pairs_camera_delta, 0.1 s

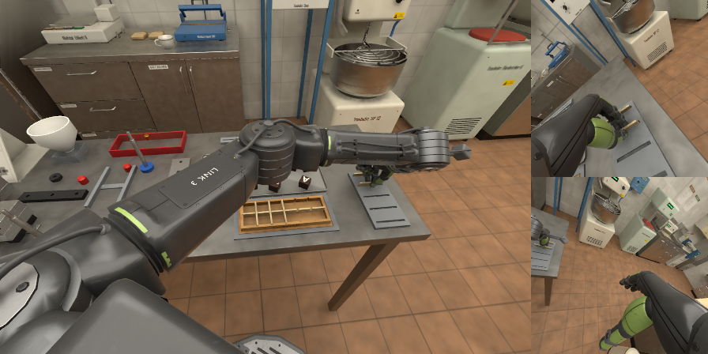R 532 44 145, 0 69 72, 45 -65 62, 96, tips 15 -12 123, 21 106 124, 4 106 125, -13 107 122, -28 104 102. L 300 11 618, 0 69 73, 9 72 -69, 0, tips 15 -39 125, 24 -54 126, 6 -54 125, -10 -40 65, -21 -39 58. Base. Head 27 47. Camera 485, 0 -69 -73

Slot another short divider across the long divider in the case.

R: position x=+0 y=+0 z=-1 rotation rx=+0.1 ry=+0.1 rz=-0.1 | L: position x=-10 y=-12 z=-19 rotation rx=-0.8 ry=+2.8 rz=+3.1 grip=-1 thumb thumb_x=+1 thumb_y=-12 thumb_z=-5 index index_x=-1 index_y=+6 index_z=-3 middle middle_x=+0 middle_y=+6 middle_z=-3 ring ring_x=+0 ring_y=+0 ring_z=-3 little little_x=+1 little_y=+0 little_z=-2 | base forward=+0 left=+0 turn_left=+0.0
